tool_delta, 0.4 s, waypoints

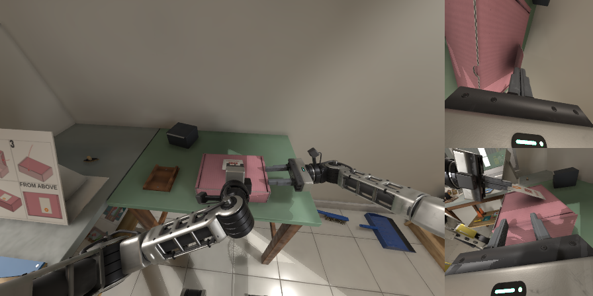R 170 422 335, -99 14 6, 6 0 100, 47. L 37 380 323, 6 41 91, 3 -91 41, 0. Base. Head 4 41. Camera 505, 0 66 75, 100 0 0

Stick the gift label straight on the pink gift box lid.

R531520527500475500500 L500473504499500500501
